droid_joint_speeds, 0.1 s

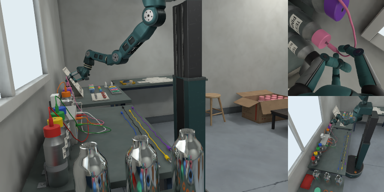R joints 51 45 56 17 -87 -49, 589 -412 253, 89 -1 -46, 46 -1 89, 24, tips 0 30 107, 14 8 152, -14 8 152. Torso joints 763. Base. Camera 497 1277 447, -25 -95 -20, -96 26 -5

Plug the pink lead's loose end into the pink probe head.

[0.00, 0.01, -0.04, 0.00, 0.02, 0.00, 0.98, 0.000, 0.000, 0.000, -0.014, -0.007, -0.009, 0.018, -0.011, -0.009, 0.000, 0.000, 0.000, 0.00]
